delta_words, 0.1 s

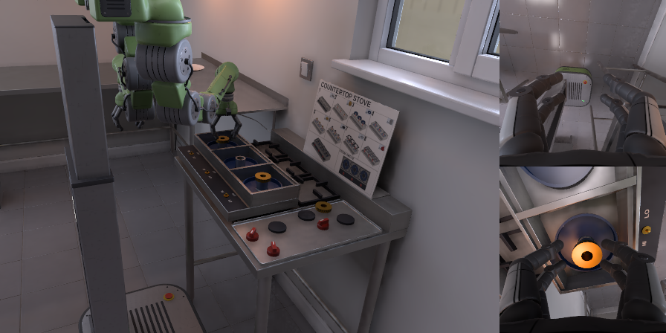R -72 608 1569, 0 100 1, -98 0 -21, 55, tips 19 -36 146, 18 36 146, -18 36 146, -18 -36 147. L -481 609 1624, 0 100 0, 87 0 49, 60, tips 18 38 147, 18 -38 146, -18 -38 146, -18 38 146. Base. Camera 728, 2 43 90, 100 -5 0

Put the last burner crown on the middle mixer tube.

R right 35 up 15 near 36 ccw 2 open 1t500501500i500500500m500500500r500500500 L right 0 tipaway 0 open 1t500500500i500499501m500499501r500501501 B500500500
